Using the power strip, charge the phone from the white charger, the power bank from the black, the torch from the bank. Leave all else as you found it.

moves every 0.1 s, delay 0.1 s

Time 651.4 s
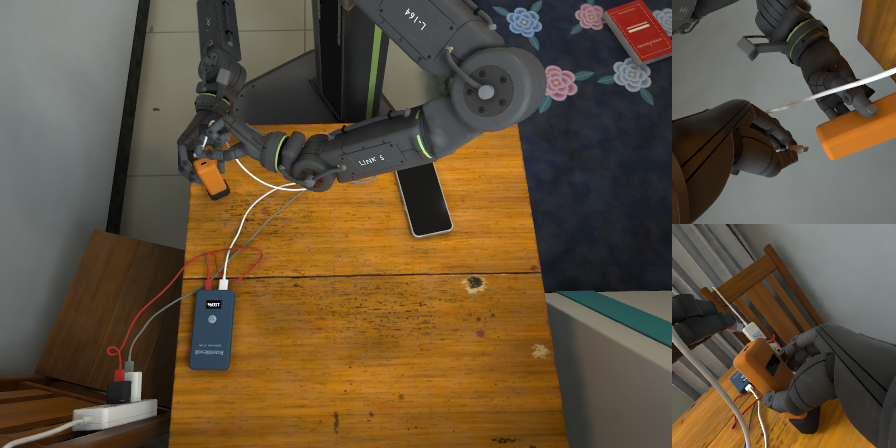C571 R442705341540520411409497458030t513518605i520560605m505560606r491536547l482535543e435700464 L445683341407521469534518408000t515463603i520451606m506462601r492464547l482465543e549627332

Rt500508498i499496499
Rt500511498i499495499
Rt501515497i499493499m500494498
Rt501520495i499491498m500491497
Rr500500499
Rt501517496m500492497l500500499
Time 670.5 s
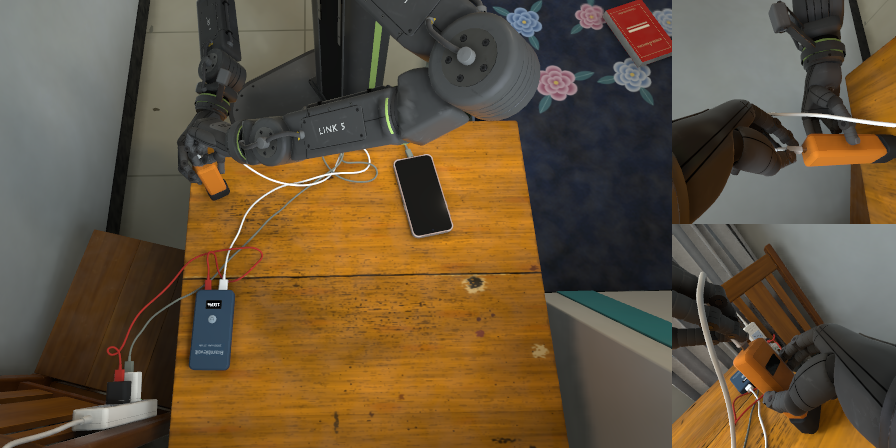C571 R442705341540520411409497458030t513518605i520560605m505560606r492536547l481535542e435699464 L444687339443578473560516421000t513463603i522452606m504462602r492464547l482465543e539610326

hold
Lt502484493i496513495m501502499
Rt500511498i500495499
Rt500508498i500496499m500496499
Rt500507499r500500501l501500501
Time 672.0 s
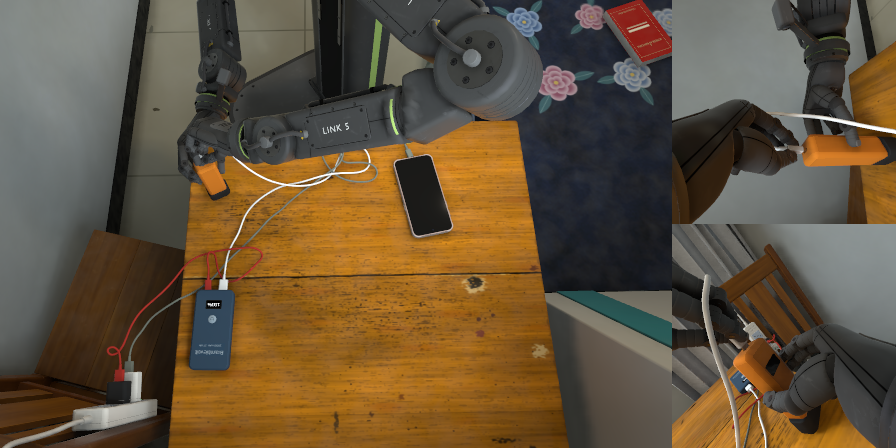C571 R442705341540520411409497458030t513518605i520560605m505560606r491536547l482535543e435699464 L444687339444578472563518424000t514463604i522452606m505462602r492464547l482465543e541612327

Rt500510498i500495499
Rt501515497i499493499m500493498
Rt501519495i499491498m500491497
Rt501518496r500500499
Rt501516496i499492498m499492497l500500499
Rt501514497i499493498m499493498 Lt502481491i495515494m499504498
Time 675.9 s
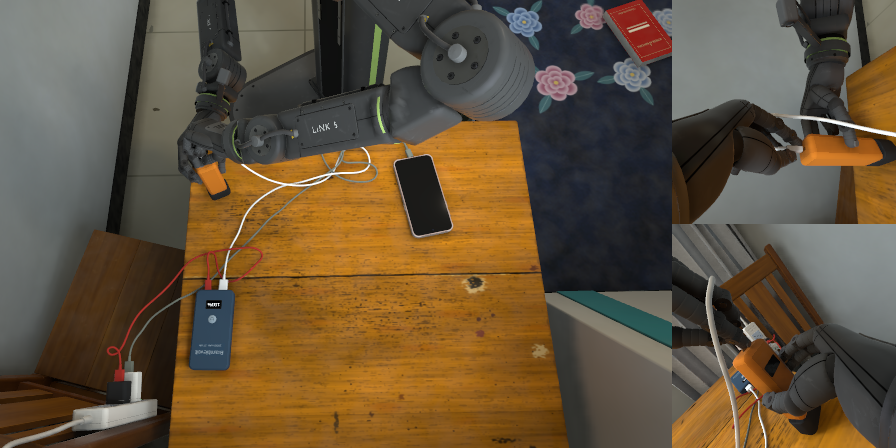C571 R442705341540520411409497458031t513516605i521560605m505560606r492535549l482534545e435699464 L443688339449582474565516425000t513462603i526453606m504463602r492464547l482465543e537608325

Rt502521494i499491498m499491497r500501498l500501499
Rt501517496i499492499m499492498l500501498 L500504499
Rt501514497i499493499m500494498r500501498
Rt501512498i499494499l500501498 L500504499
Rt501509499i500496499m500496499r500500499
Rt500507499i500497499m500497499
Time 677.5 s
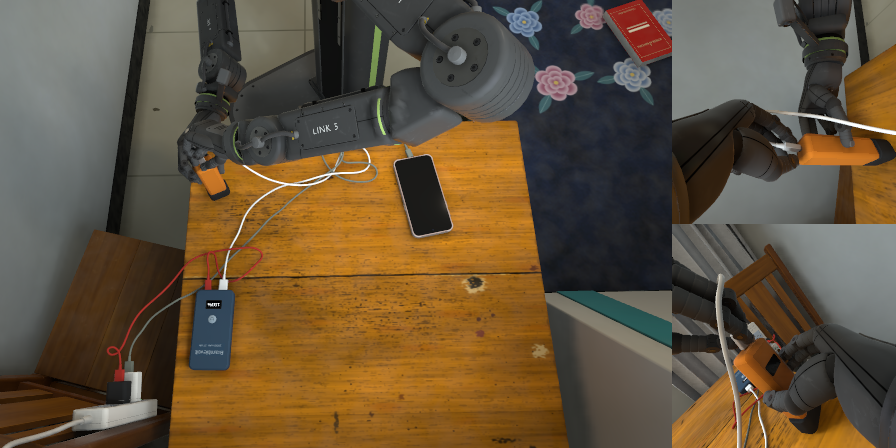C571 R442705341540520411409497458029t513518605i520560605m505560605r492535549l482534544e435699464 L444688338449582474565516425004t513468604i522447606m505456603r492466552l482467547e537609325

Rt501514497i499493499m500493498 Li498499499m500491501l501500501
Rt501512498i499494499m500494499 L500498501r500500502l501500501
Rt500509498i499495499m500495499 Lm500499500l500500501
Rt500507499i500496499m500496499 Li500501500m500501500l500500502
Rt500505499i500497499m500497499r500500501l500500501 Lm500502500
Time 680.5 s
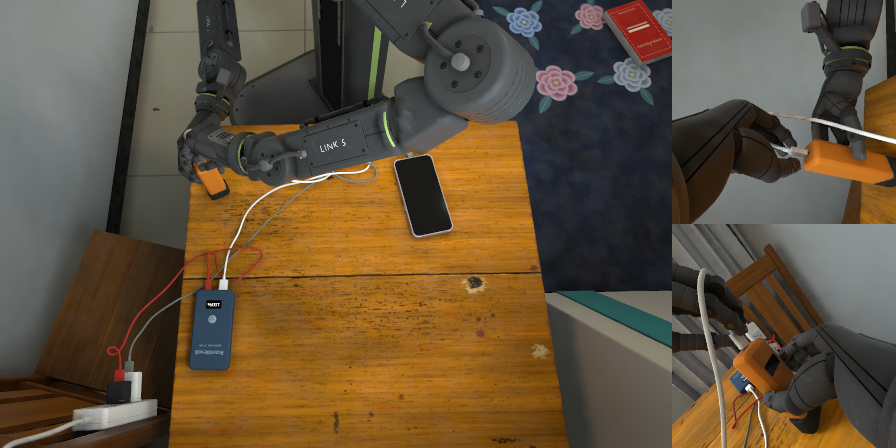C571 R442705341540520411409497458030t513518605i520560605m506560606r491536547l481535543e435699464 L443687338443581488563534430009t513472605i520450605m505450606r492466555l482467550e538611325

Li500499500
Rt501512498i499494499m499494498 Lt500494499m500506499
Rt501514497i499493499m499493498 Lt500494500m500506500
Rt501515497 Lt500495500m500506500
Lt500500499
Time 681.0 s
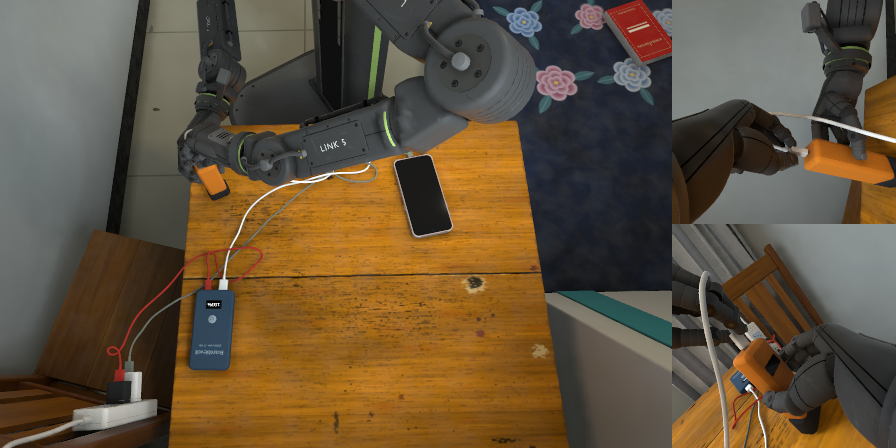C571 R442705341540520411409497458029t513518604i520560605m505560606r491536547l481535543e435699464 L443687338443581488563534430000t513466605i520449605m506457606r492466555l482467550e538611325

Rt501514497 Lt500492497i499504499m499504497l500500499
Rt501512497m500494498 Lt501485495i499506499m499506496r500500497l500500498
Rt500511498i500495499m500495498 Lt502479492i498509498m499508495
Rt500509499 Lt501485495i499505499m499506497l501500498
Rm500496499 Lr500500498l501499498
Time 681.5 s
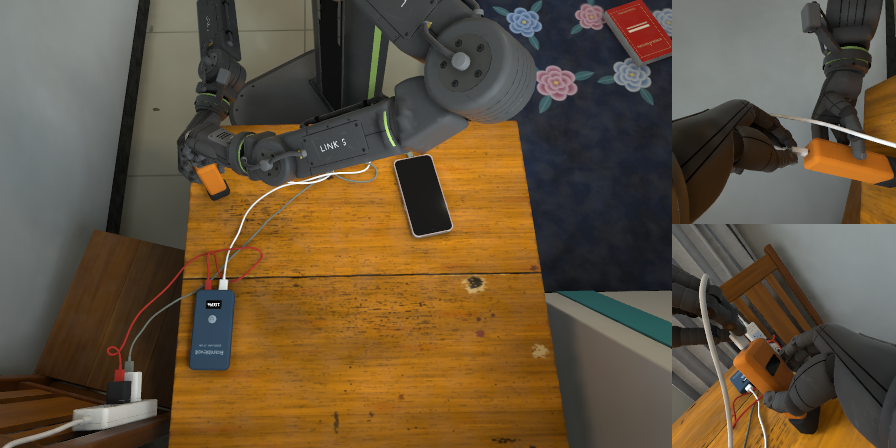C571 R442705341540520411409497458030t513518604i520560605m505560606r491536547l481535543e435699464 L443687338443581488563534430000t513464605i520451605m506459605r492466553l482467548e538611325

Rt500510498 Li499506498r500500498
Lr500500498l500500498
Lr500500498l500500498
Lt502485495m500506497r500500498
Lr500500498l500500498
Lt502484494m500507496r500499498
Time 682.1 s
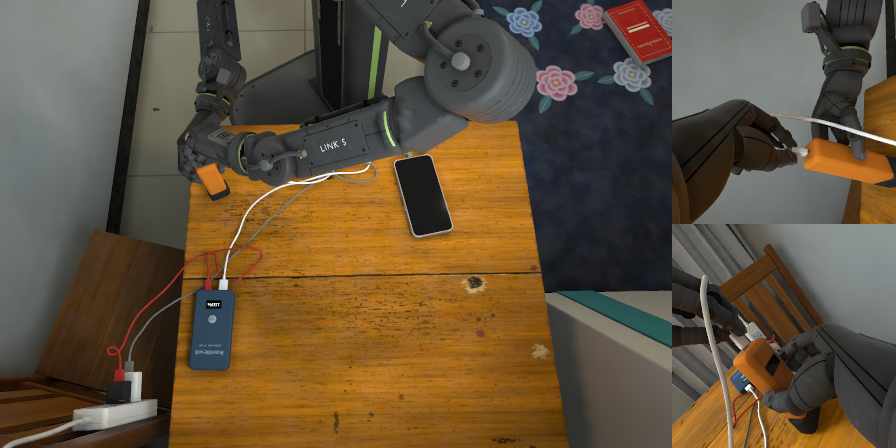C571 R442705341540520411409497458030t513518605i521560605m505560606r491536547l481535543e435699464 L443687338443581488563534430000t512464605i520451605m504459605r492466550l482467545e538611325

L500500501500499500500t502483493i499507497l500499499
L501501502l500499499
L501501502500498500500t502483493r499499499
L501502502500497500500t502482493m500508496l500499499
Rt501511498m500495499 L500503502500497500500t502480492i498508497m500509495
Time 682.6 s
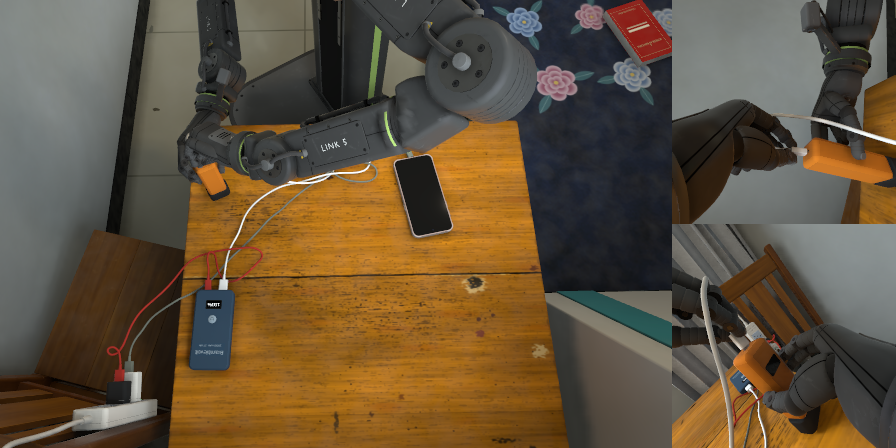C571 R442705342540520411409497458030t513518605i521560605m505560606r491536547l481535543e435699464 L443687338443581487564534431000t512463605i520452605m504460605r492465548l482466543e539611326

L500503502500497500500t503479491i498509497
Lt503478489i498510496m500510494
Ri499495499 L500503501500498500500t503478490
hold
Rt501510498
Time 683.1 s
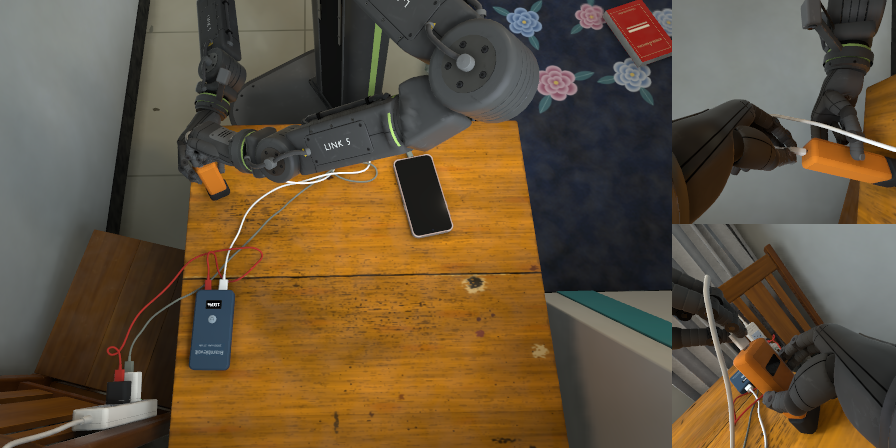C571 R442705342540520411409497458030t513518605i521560605m505560606r491536547l481535543e435699464 L444687339443581485566534433000t512463605i520451605m505460605r491464547l482465543e540612326

hold
hold
hold
L500503501499499500500
L500503502498499500500
L500503502497498499500
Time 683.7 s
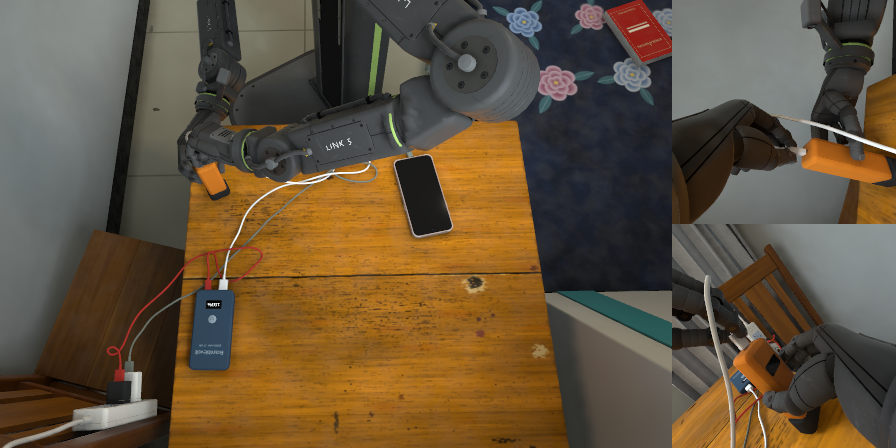C571 R442705342540520411409497458030t513518605i520560605m505560606r491536547l481535543e435699464 L444687339443581484567534433000t512463605i520451605m505460605r491464547l482465543e540612326

L500503502496498499500
L500502502496498499500
L500502501496498500500
L500502501497498500500
L500502501497498500500
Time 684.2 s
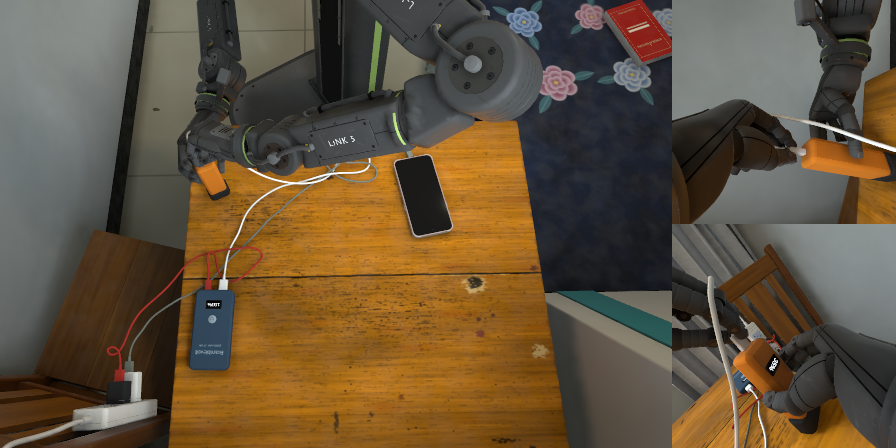C571 R442705342540520411409497458030t513518605i520560605m505560606r491536547l481535543e435699464 L444687339444580479568530434000t512463605i520451605m505460605r491464547l482465543e541614327

L500503501497498499500
hold
L500502501498499499500
hold
hold
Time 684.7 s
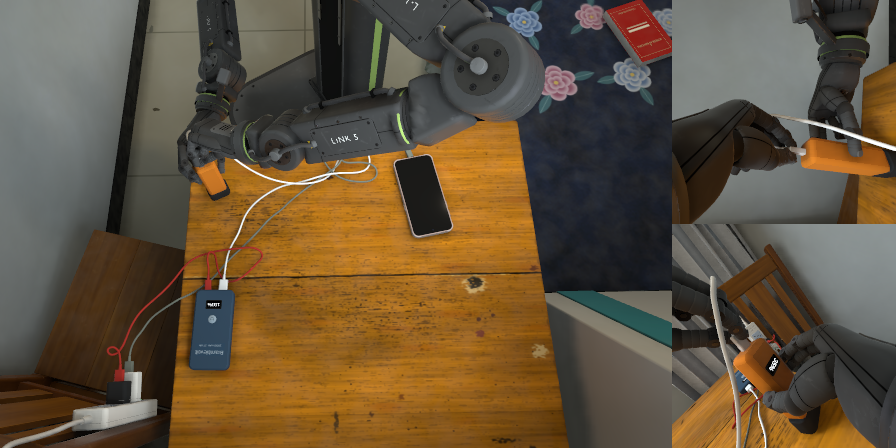C571 R442705342540520411409497458030t513518605i520560605m505560606r491536547l481535543e435699464 L444688339445580475570528434000t512463605i520451605m505460605r491464547l482465543e543615328

hold
hold
L500503500
hold
hold
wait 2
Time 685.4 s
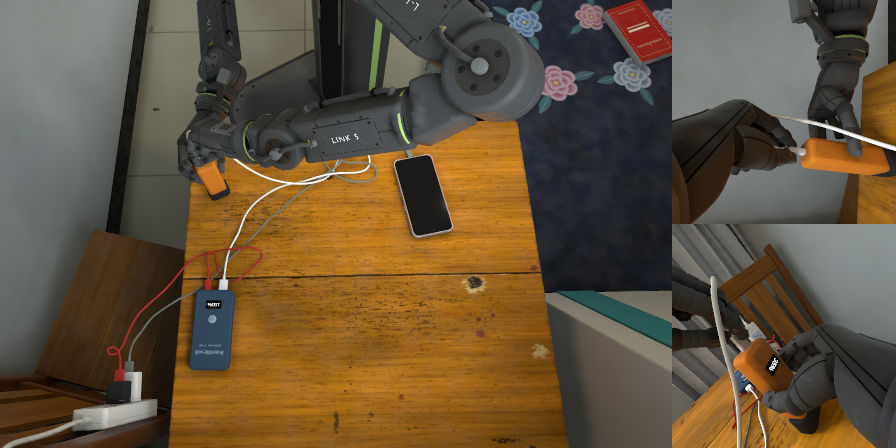C571 R442705342540520411409497458030t513518605i520560605m505560606r491536547l481535543e435699464 L444688339445580475570527434000t512463605i520451605m505460605r491464547l482465543e543616328

L499504500
hold
hold
hold
Rt501514497i499493498m500493497 L500503500
Rt502526492i499487496m499487495r500499501l501499501 L500502500
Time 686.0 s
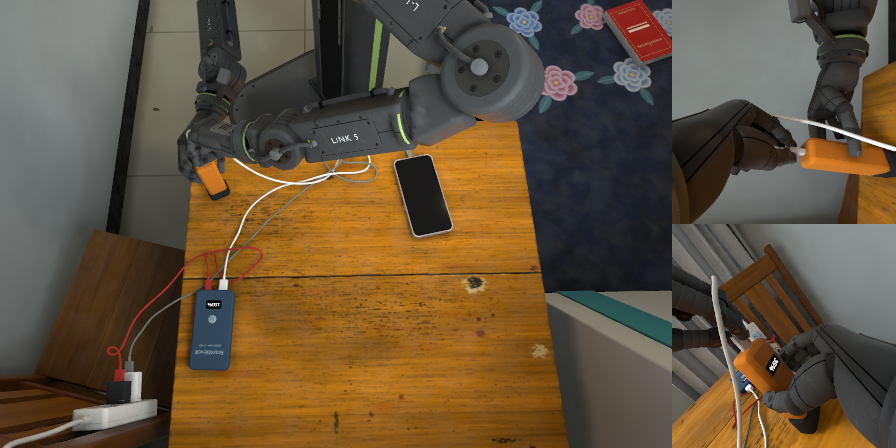C571 R442705342540520411409497458030t513518604i520560605m505560606r491536547l481535543e435699464 L444688339445580475570527434000t512463605i520452605m505460605r491464547l482465543e543616328

Rt504537484i498481494m499481492 L500501500
Rt505540481i497479493m499480491l501500500
Rr500501499 L500500500
Rt504538483i498480493m500481492l500501499
Rt504533487i499483495m501484494 L500499500
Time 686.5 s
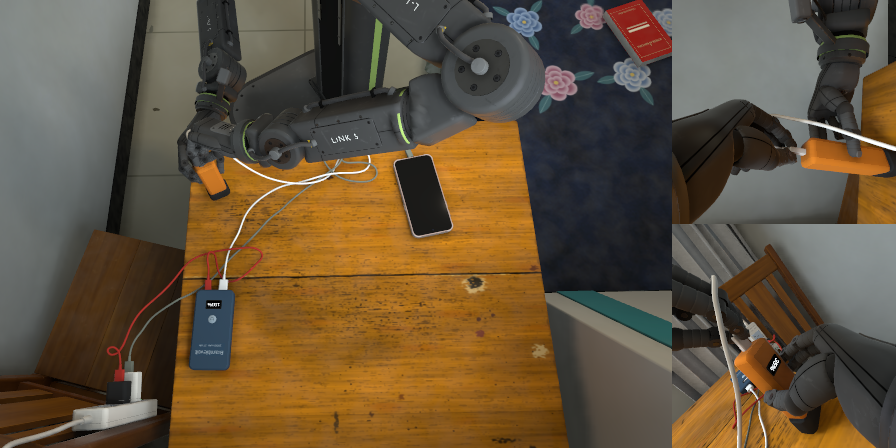C571 R442705342540520411409497458028t513519604i519560605m504559605r491536548l482535543e435699464 L444687339445580475570527434000t512463605i520451605m505460605r491464547l482465543e543616328

Rt503527491i499486496m501487495 L500499501
Rt501520495i498490498m500491497
Rt500515497i499492499m500493498
Rt500511498i499494499m500495499
Rt500509498i499496499m500496499
hold
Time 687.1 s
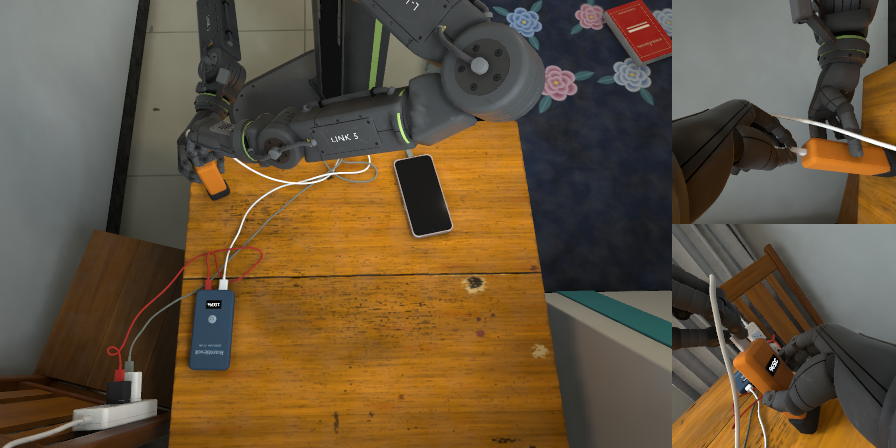C571 R442705342540520411409497458029t513517605i521560605m505559606r491536547l482535543e435699464 L444687339445580475570527434000t513463605i520451605m505460605r491464547l482465543e543615328

Rt501516496i499493498m500493498
Rt502525493i499488497m499489496r500499501l500499501
Rt504536485i498482494m499483493
Rt504539483i498480494m499481492
Rt504538483r500501499l500500499
Rt504536484i498481494m500482493
Rt503532488i497484495m500485494
Rt502524492i498488497m500488496l501501500
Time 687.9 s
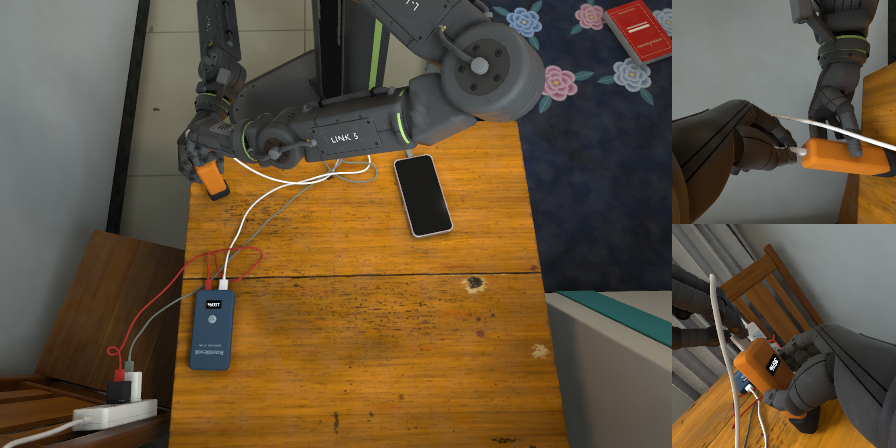C571 R442705342540520411409497458028t513519604i521559605m504559605r491536547l481535543e435699464 L444687339445580475570527434000t513463605i520451605m505460605r491464547l482465543e543616328

Rt501518495i498491498m500492497
Rt500513497i499493498m501494498
Rt500509498i500495499m501496499 Lt502481492i499508497m499507496l500500501
L500500502t501494497i499502499m500497499r500500502l500500502
Rt501516497i499492499m500493498l500499501 Lt500510499i500495500m500487500r500502507l501502505
Rt502526492i498487497m499488496r500499501 Lt500515500i500493500m500484500r500501505l501502506
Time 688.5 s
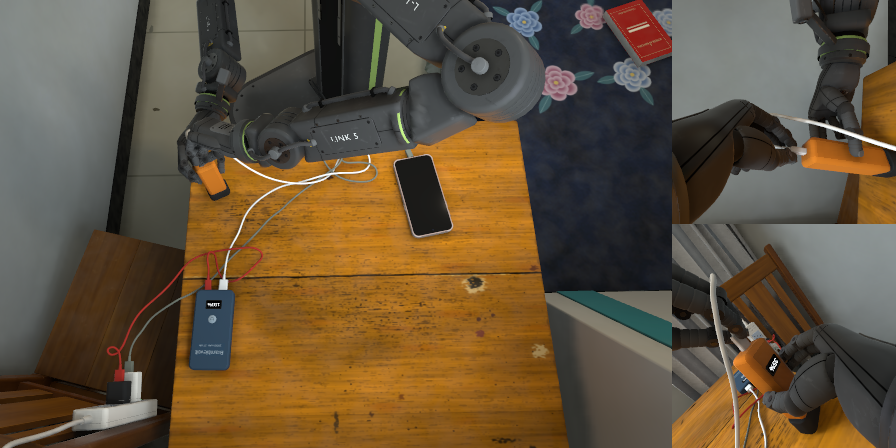C571 R442705342540520411409497458030t513517604i521560605m506560606r491536547l482535543e435699464 L444687339445580475570527434000t513463605i520450605m506458605r491465549l482465544e543616328

Rt504538484i497481494m499482493 Lt500517500i500493501m500485501l500501503
Lt500510500i500496500m499489500r500500502l500500501
Rt503535486i498481494r500500499l500501499 Lt500503500i500499500m499493500l500500501
Rt503532488i499482495m499483494r500501499
Rt502527491i499485496m499486495 Lr500500501
